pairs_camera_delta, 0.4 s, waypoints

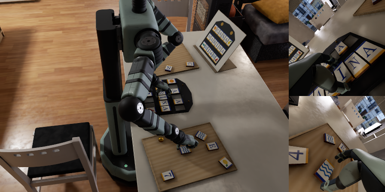R 207 254 1300, -1 68 73, 98 -15 15, 67, tips 13 0 105, 20 79 105, 5 79 105, -8 34 55. L 113 4 1570, 2 75 66, -98 13 -12, 52, tips 13 -6 105, 20 -70 106, 6 -71 105, -8 -34 52. Base. Camera 1170, 0 -69 -73

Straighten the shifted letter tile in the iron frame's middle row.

R: position x=-1 y=+0 z=+0 rotation rx=-0.2 ry=+0.0 rz=-0.2 grip=-1 thumb thumb_x=+0 thumb_y=+0 thumb_z=+0 index index_x=+0 index_y=+0 index_z=+0 middle middle_x=+0 middle_y=+0 middle_z=+0 ring ring_x=+0 ring_y=+0 ring_z=+0 | L: position x=-2 y=-8 z=-12 rotation rx=+8.0 ry=+2.2 rz=-0.2 grip=-15 thumb thumb_x=+1 thumb_y=-13 thumb_z=-1 index index_x=-1 index_y=+8 index_z=+0 middle middle_x=+0 middle_y=+8 middle_z=-1 ring ring_x=+0 ring_y=+0 ring_z=-2 | base forward=+0 left=+0 turn_left=+0.0
